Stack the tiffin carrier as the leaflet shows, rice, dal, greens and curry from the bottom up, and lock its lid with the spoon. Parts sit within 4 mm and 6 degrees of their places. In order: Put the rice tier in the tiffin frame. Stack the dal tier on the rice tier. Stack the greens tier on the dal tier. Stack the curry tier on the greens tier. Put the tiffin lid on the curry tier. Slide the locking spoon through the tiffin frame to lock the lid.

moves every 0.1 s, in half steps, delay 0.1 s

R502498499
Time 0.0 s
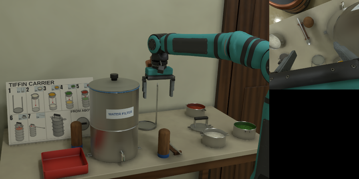C517 R526609579500600500403500476110

R502488499
R503474497
R515462491
R533458483
R550474473
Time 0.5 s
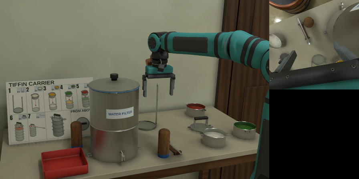C517 R527607578500600500403500476110

R562500466
R564540460
R556578458
R547600460
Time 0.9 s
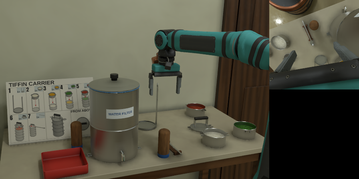C517 R534605574500600500403500476110

R536606462
R533590467
R528566472
R521542481
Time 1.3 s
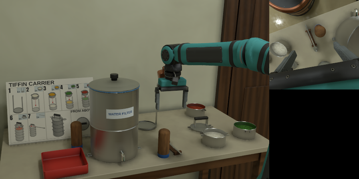C517 R541620569500600500403500476110

hold
R508508494
hold
hold
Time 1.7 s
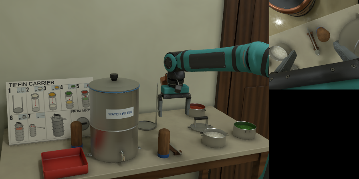C517 R543626567500600500403500476110

hold
hold
hold
R503496497
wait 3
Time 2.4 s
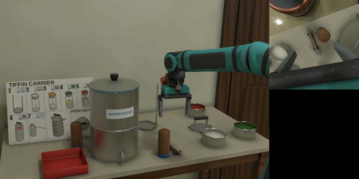C517 R543626566500600500403500476110

hold
B501499500
B505492500
B513481500
B522468500
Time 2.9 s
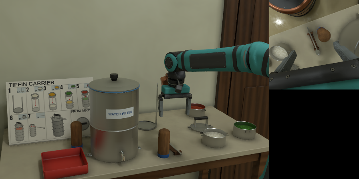C517 R544626567500600500403500476110

B530458500
B534451500
B535448499
B533450499
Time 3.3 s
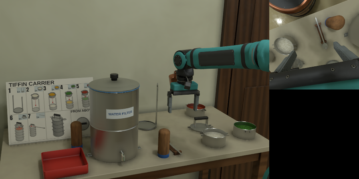C517 R556626581500600500403500476110

B529457500
B523467500
B514480500
hold
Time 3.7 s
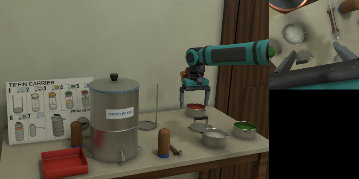C517 R571626597500600500403500476110

hold
hold
hold
hold
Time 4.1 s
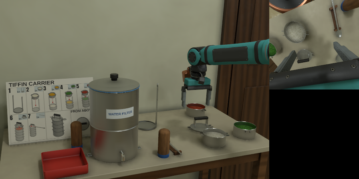C517 R572626598500600500403500476110

hold
hold
R513504491500498500500
R525510482500492500491
R541518469500476500500
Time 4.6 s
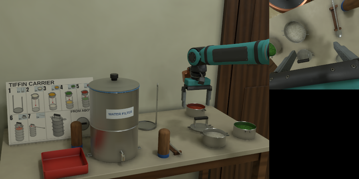C517 R573626598500600500403500476108

R549524461500456500478
R556528458500436500500
R557530456500420500477
R556532457500412500500
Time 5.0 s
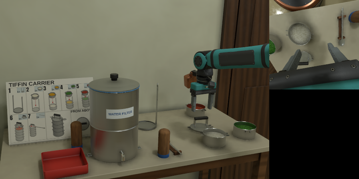C517 R580630593500600500411500455069

R556534458500406500476
R554540458500406500500
R551542460500404500485
R549548462500404500500
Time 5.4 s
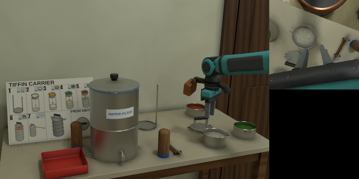C517 R588635587500600500441500419024

R546550464500406500500
R541556470500414500500
R534558474500424500500
R525556481500446500500
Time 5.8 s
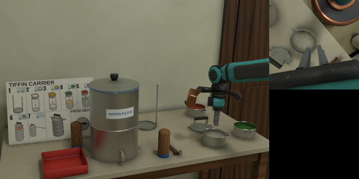C517 R595643582500600500485500401021

R515550486500466500500
R508534492
hold
R502506498
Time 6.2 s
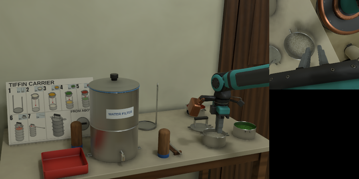C517 R597650580500600500504500400021

hold
hold
R500514498
R500532498
R500546498
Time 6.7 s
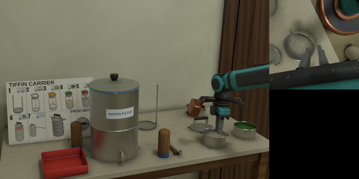C517 R597651580500600500505500400021

R500552500
R500544498
R500536498
R502524498
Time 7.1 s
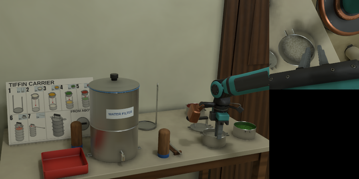C517 R597658580500600500505500400021

hold
hold
R500500498500500500479
hold
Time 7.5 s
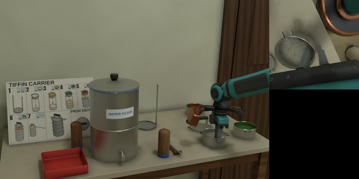C517 R597662580500600500505500400021

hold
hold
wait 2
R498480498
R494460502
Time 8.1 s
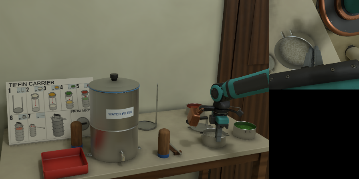C517 R597662580500600500505500400004

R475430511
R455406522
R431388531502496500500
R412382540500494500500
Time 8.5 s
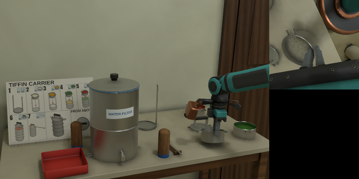C517 R593652582500600500505500400011

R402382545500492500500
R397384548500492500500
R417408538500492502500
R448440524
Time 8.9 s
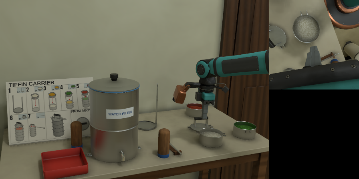C517 R579635589501600500508500400000

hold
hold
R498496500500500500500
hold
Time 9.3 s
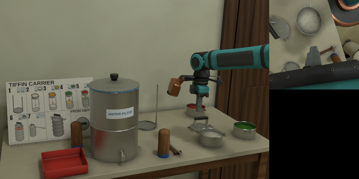C517 R575630591500600500510500401000

hold
hold
R511506493
R522514486
R539528476500506500500
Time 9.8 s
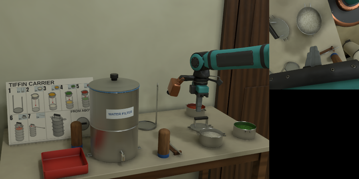C517 R575630591500600500510500401000

R556542465500512500521
R568558458500518500500
R576572454500522500500
R571578456502522500500
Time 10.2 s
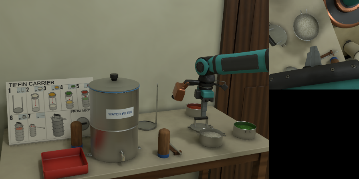C517 R581636587500600500506500400000

R557576464502520500500
R538564474
R524550485
R512532493
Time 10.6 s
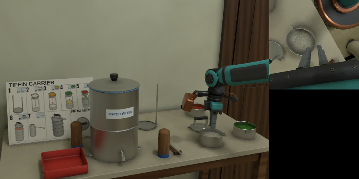C517 R590647581500600500495500400021

hold
hold
hold
hold
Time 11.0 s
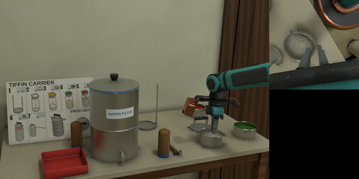C517 R592651581500600500494500400021

R500514498
R500530498
R500544498
R500550498
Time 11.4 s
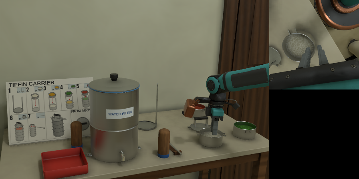C517 R592654581500600500494500400021

R500546498
R502538496
hold
hold
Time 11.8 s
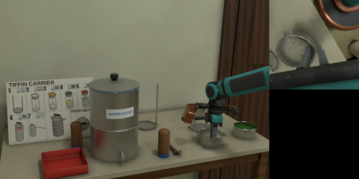C517 R592660581500600500494500400021

hold
R500500500500500500479
hold
hold
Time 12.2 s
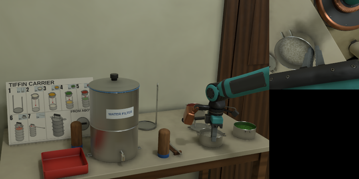C517 R592661581500600500494500400004

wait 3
R500482498
R494462500
R479432509
R459408516
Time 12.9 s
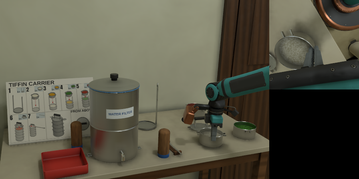C517 R592660581500600500494500400004

R438388530502496500500
R422380537500492500500
R410376541500488500500
R406376544500486500500
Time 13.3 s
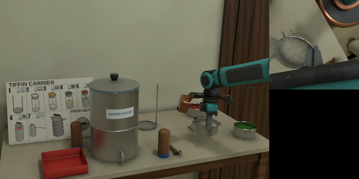C517 R584646584500600500496500400004

R403378547500486500500
R403380551500484500500
R403382555500484502500
R402382557502484502500
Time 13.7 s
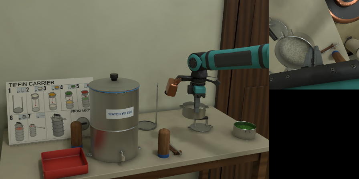C517 R570628591501600499503499400004

R405384559502484500500
R403386561502484500500
R402390567500484500500
R401396571500484500500
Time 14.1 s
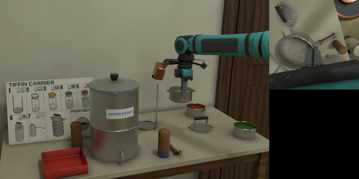C517 R556611600501600499511499401004

R399404577500484500500
R396414583502484500500
R390432590502486500500
R389454594502488500500
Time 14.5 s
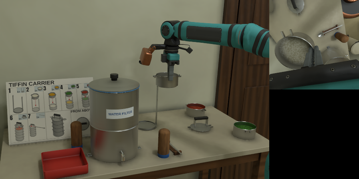C517 R540597611501600499519499402004

R396486590
R410512577502494500500
R437530556
R462534534
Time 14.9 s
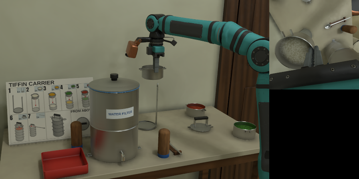C517 R524593625501600499525499403004

R483526516
hold
hold
hold
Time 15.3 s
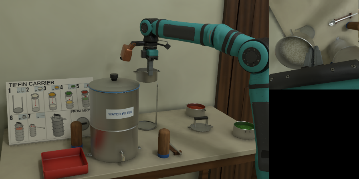C517 R519598629501600499525499403004

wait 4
R504494499
hold
hold
R505506497503500503500
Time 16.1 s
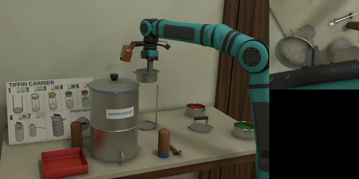C517 R519598630501600499525499403004

R503518497
R503530497
R503540497
R502548499
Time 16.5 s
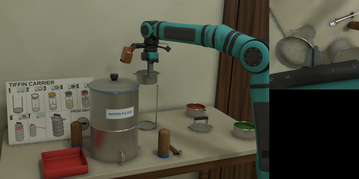C517 R520601629500600500525500403004

R502552499
R502560499
R502566499
R502580499
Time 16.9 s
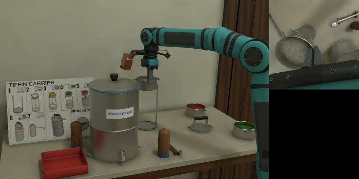C517 R520610629500600500525500403004

R502594499
R502612499
R502626499
R502636499
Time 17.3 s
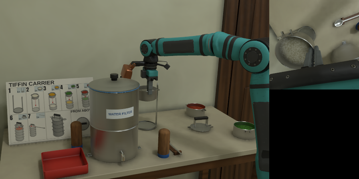C517 R520625629500600500525500403004

R503638497
R503628497
R503612497
R502590499
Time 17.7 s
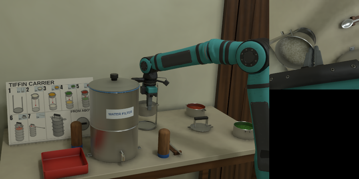C517 R520645629500600500525500403004

R504570499
R502552499
R502538499
R502526499
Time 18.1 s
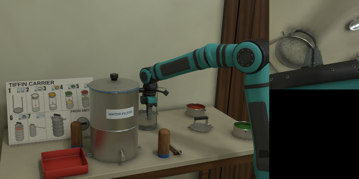C517 R520657629500600500525500403004

R502518501
hold
hold
R502498499
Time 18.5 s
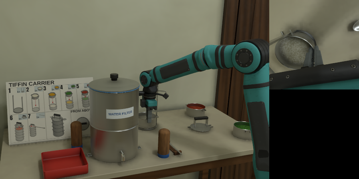C517 R520660629500600500525500403004

hold
hold
R502498499500500500517
hold
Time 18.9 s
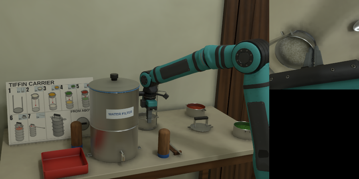C517 R520660629500600501525501403004

hold
hold
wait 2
R501482498
R501462498
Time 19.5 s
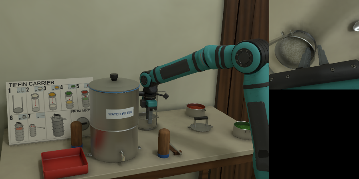C517 R520661629500600500525500403021

R500430500
R502402501
R500376506500498500500
R499358512500494500500
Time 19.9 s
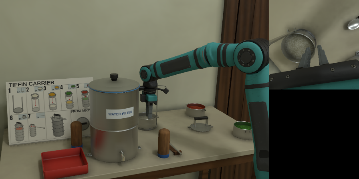C517 R520651629500600501525501403021

R497352528500482500500
R492356544500468500500
R485364565500450500500
R477376581500434500500
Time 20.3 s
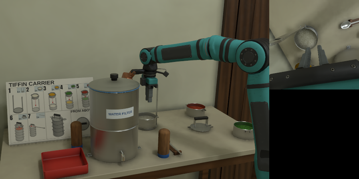C517 R519630634500600501534501406021

R463388593500424500500
R448400597500416500500
R425422585500416500500
R402444565500416500500
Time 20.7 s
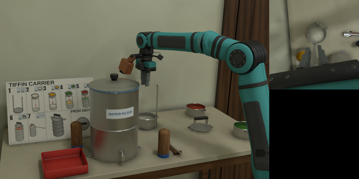C517 R513613647500600500567501426021

R380474535500416500500
R367504510500414500500
R369540489500414500500
R379570478500412500500
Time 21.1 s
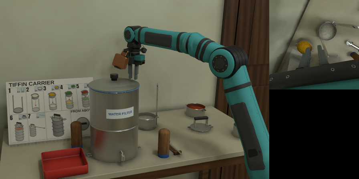C517 R496609653500600500592500461021

R408600474500414500500
R435620477500414500500
R464636484500420500500
R486640488500430500500
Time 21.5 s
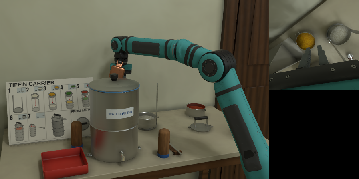C517 R482624650500600500600500504021

R501632494500446500500
R509618498500464500500
R511592499
R511566499500490500500
